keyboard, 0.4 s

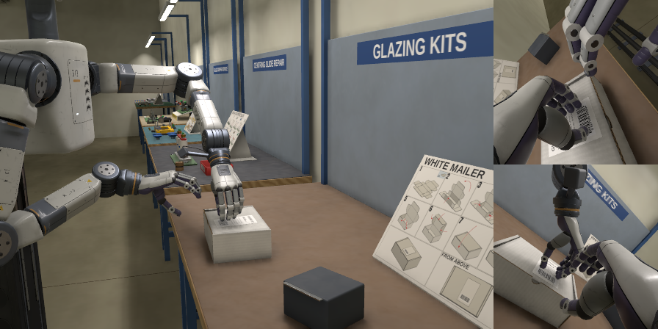R -172 330 1227, 63 77 12, 74 -64 20, 55, tips 15 12 124, 21 82 125, 4 82 125, -12 83 122, -28 84 110. L -80 377 1268, 1 100 -1, -29 1 96, 31, tips 15 -24 124, 21 -70 125, 4 -70 125, -12 -70 122, -27 -72 110. Base. Camera 480, -1 18 98, 100 3 0

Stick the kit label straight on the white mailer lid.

R> a15 r9 s30 q2 j3 z21 thumb 1 -8 0 index 0 8 0 middle 0 9 0 ring 0 8 0 little 0 9 -2 L> a1 f15 x1
